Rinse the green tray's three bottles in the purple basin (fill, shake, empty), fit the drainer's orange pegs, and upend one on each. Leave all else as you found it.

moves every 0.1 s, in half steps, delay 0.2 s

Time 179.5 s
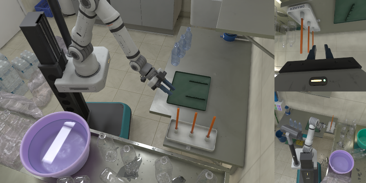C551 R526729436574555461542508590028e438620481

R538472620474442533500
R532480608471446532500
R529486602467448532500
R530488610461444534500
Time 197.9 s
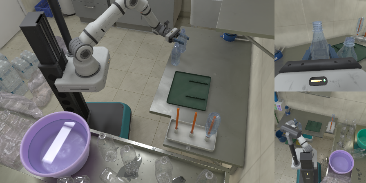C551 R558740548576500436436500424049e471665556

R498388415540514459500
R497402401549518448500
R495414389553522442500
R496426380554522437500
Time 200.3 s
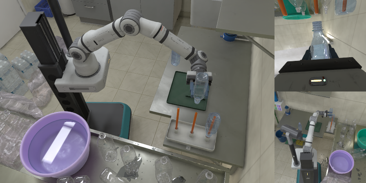C551 R549698396484500401599500484049e478654480

hold
hold
hold
hold
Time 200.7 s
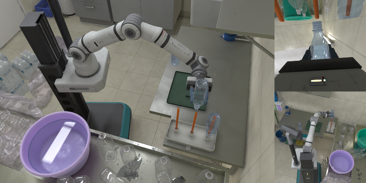C551 R548701393483500402598500483049e480657476

R499500492
R497500480
R494504472
R495508474
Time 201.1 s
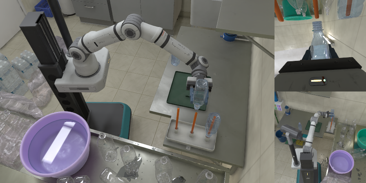C551 R548701391483500402598500483049e480658475

R496516482
R498526490
R499540498
R500552500
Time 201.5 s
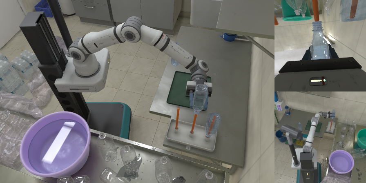C551 R547704387483500402598500483049e480660473

R500568500
R500582500
R500588500
R501588502
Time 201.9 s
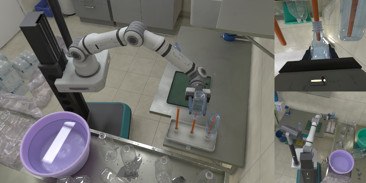C551 R547716387483500402598500483049e482665472

R500588500
R500584500
R500568500
R498550501
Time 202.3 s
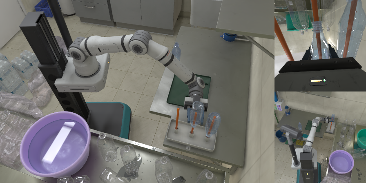C551 R547735387483500402598500483049e487677471

R498532501
R500522500500500500512
hold
hold
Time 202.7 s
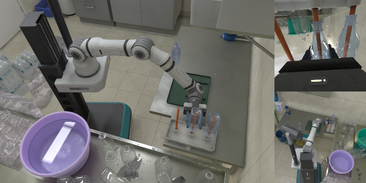C551 R547745387483500402598500483052e489686470

R498498501
hold
hold
hold
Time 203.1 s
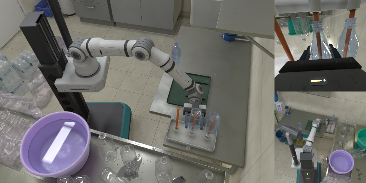C551 R547746387483500402598500483061e490686470

R502492512
R506482528
R508470550
R509462565
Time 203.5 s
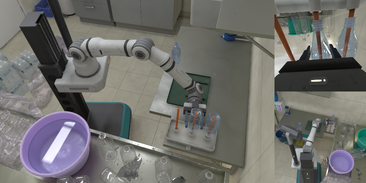C551 R548744390483500402598500483061e490685471

R509456576
R504456584
R488458599501498504500
R469464612502496512500
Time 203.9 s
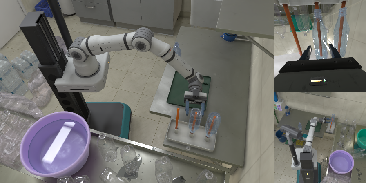C551 R549736406483500401599500483061e490676481

R457472614504490539500
R455480609507484566506
R457484601506480579500
R459488596502480580500
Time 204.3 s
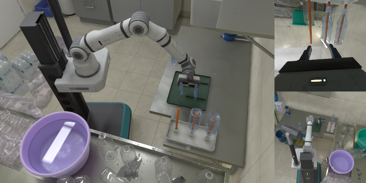C551 R542729429491499400596527491061e485660494

R462492593498480582500
R465494590496480581500
R467494589494478581500
R468496587490478581500
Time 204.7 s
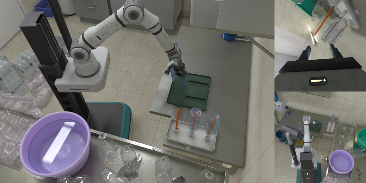C551 R535727447505499400570571503067e480652503

R471496588487478580500
R473498587484476577500
R475498588479476576500
R477502587475476576500
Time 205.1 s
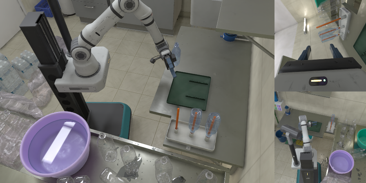C551 R527726468525499403511599502067e472643517

R480502591472474574500
R479502593469472571500
R481504597466472570500
R486508599463472567500
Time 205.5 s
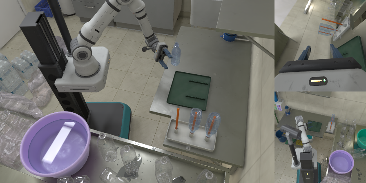C551 R523727488544499410460589479067e466640529

R488510605458470565500
R491514612455468562500
R498520620451470559500
R504528626450470555500
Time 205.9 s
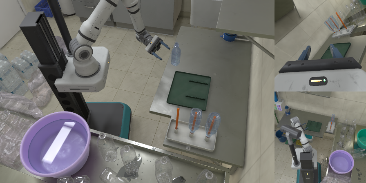C551 R520729510563499423433550445067e460640542

R517542626454472547500
R527556618462478535500
R537570587477486519500
R540574551
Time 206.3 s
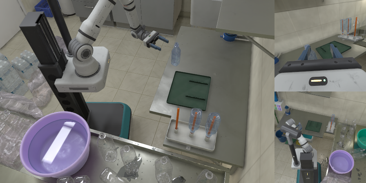C551 R523738537577500436436505423067e457648556

R532560518500500500500
R520540501500502500500
R509520495500502500500
R503506497
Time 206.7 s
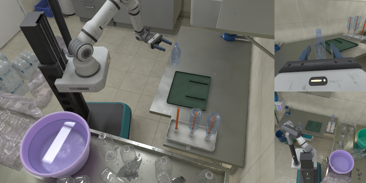C551 R529750543578500437437500422067e463661562

hold
hold
hold
R510502492500500500496
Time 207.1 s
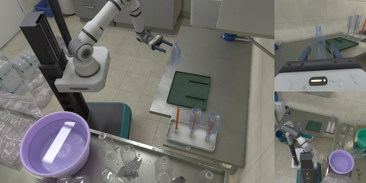C551 R529751543578500437437500422067e464662562

R523504483
R538508471
R548510463
R553510459500502500500
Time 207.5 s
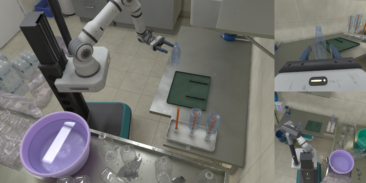C551 R534752540578500437437500422063e467663559

R551510460
R541510468
R528506479500500500496
R514502491
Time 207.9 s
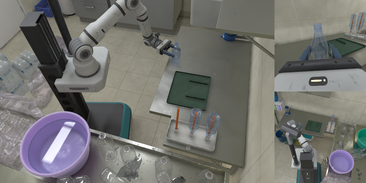C551 R544754531577500436436500423063e474666553

R503500497
hold
R500498500500500500496
R500500500
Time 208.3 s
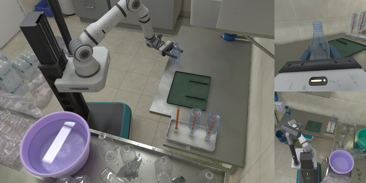C551 R546755530577500436436500423059e475667551

R500500500500500500496
hold
R500500500500500500496
hold
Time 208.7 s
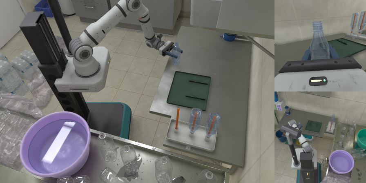C551 R546755530577500436436500423052e475667551

hold
R500500500500500500496
hold
hold
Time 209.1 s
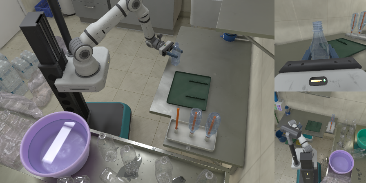C551 R546755530577500436436500423050e475667551

R500484500
R499464498500500500506
R499436496
R498414488502500499500
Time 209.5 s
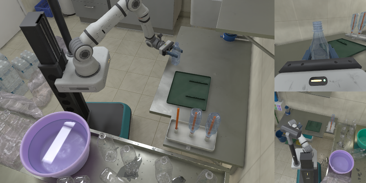C551 R546751530577500436436500423049e474664551

R498394467509504490500
R497382441520510480500
R495388417535516461500
R493400400547522444500
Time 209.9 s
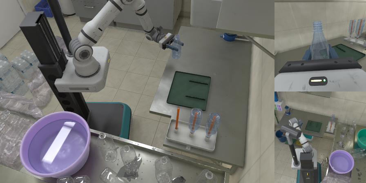C551 R546730523575499434434510425049e466647542

R492416392554526433500
R491426390556528428500
R489436391553528425500
R488444393550528422500
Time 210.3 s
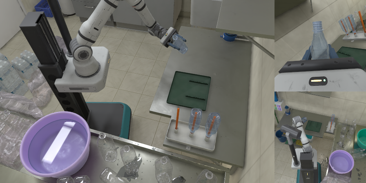C551 R544712501561496421441564451049e461635529

R488452393545528419500
R487456396540528417500
R487462396534528415500
R486466394532526413500
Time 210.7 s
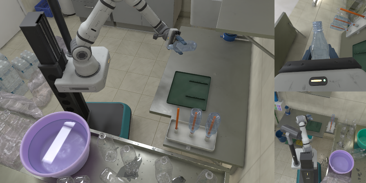C551 R542701478540495409485598487049e460632518

R486470392527526411500
R486474392522528411500
R486478392517530408500
R484482389513530408500
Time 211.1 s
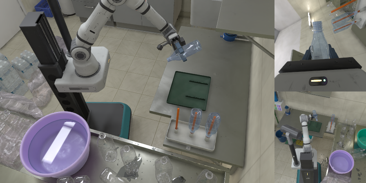C551 R539694455517495402547588504049e462632508

R481488381507530410500
R479494375501530410500
R475504370494532415500
R473514371493532424500
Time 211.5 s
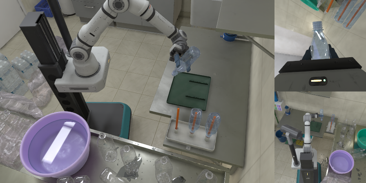C551 R535692430492497400592539492049e467636496

R476528383494528449500
R476536402495522474500
R481534432497512493500
R488526462500506500500
